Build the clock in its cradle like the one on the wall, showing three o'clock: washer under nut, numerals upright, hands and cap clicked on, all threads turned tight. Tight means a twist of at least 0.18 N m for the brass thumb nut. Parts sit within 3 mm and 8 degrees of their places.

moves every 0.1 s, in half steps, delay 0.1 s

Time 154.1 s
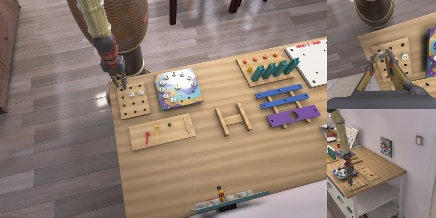C564 R439702389500600499600500500024e436530410

R632464493502506499500
R638484489502506499500
R639498491502506499500
R638498492501508497500
R640496495501508497500
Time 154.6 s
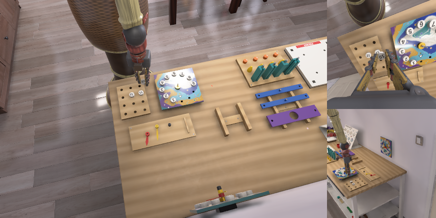C564 R470693386499600500600501495024e458525417

R640496495500506496500
R640498495501506497500
R640498492501508497500
R637498490501508497500
R626506492501506497500
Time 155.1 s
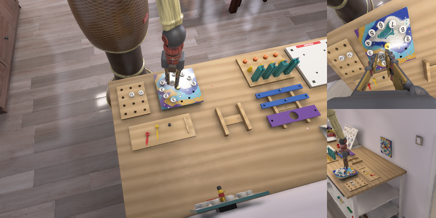C564 R504693384499600500599501489024e477530421

R600526497499504498500
R571546499499504498500
R539548501
R514536500
R501520502
